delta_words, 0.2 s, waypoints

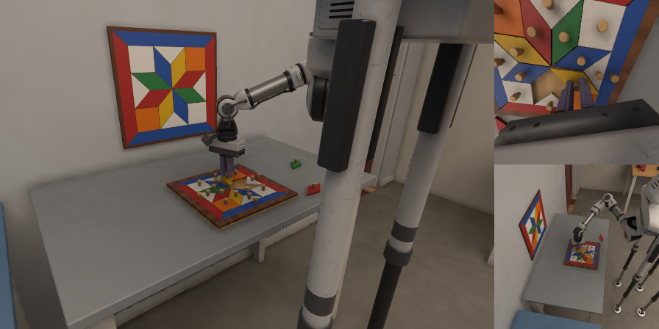R -56 403 895, 0 100 -1, -87 1 49, 12. Base. Camera 449, 1 38 92, 100 -3 0

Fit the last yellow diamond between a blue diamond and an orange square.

R right 1 down 5 away 1 close 12
